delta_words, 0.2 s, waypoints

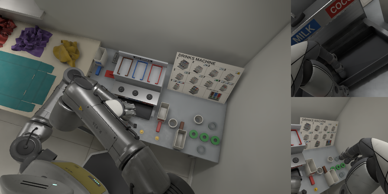R -116 693 175, 0 100 0, 94 0 35, 104, tips 9 -10 133, 25 112 135, 7 113 135, -11 113 131. L -98 1233 313, 1 100 -1, -28 0 -96, 14, tips 16 -35 135, 26 -66 135, 7 -64 135, -11 -43 72. Base. Camera 1271, 0 94 33, 100 0 0

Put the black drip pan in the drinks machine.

R right 0 L right 2 up 1 away 5 tipaway 9 tipright 2 close 1t500500500i500500499m500499500r500500500 B500500500
